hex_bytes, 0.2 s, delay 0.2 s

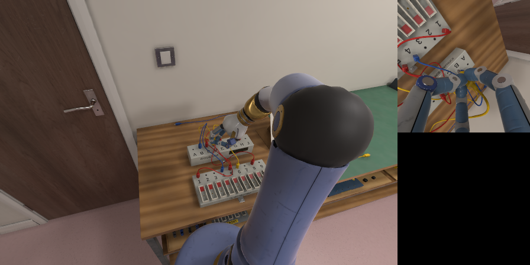R 64 497 468, -55 83 11, -52 -44 74, 1, tips 0 -2 141, 11 3 144, -12 2 145. Base. Head -15 44. Camera 1509, 0 69 72, 100 0 0

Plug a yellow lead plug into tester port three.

7B869297978183461AE718007F080880080080080D80D800800800800800800
